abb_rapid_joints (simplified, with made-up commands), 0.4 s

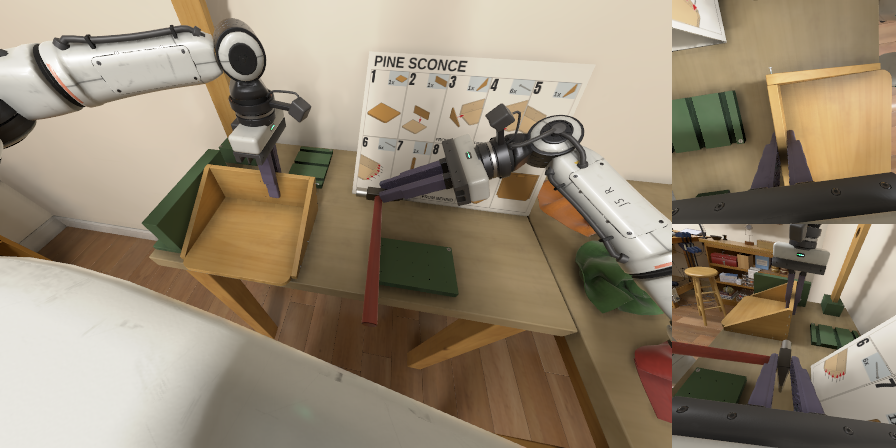R joints 63 25 -56 77 -67 73 -63, 496 44 89, -19 85 -50, 98 22 1, 21. L joints 100 57 -95 105 95 -92 -33, 450 284 56, 0 2 -100, -99 -17 0, 10. Torso joints 292. Base. Head 20 52. Camera 141 25 414, 58 21 -79, 34 -94 0
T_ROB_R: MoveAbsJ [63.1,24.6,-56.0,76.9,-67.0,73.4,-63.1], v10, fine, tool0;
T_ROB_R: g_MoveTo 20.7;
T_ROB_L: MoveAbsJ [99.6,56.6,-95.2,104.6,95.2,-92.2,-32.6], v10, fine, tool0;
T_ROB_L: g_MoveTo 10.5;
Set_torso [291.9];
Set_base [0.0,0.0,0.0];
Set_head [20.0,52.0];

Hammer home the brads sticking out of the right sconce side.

T_ROB_R: MoveAbsJ [59.7,22.4,-58.2,79.1,-69.4,69.0,-62.4], v150, fine, tool0;
T_ROB_R: g_MoveTo 0.0;
T_ROB_L: MoveAbsJ [99.4,57.3,-95.1,105.1,95.1,-91.5,-33.0], v10, fine, tool0;
T_ROB_L: g_MoveTo 0.0;
Set_head [19.9,52.0];
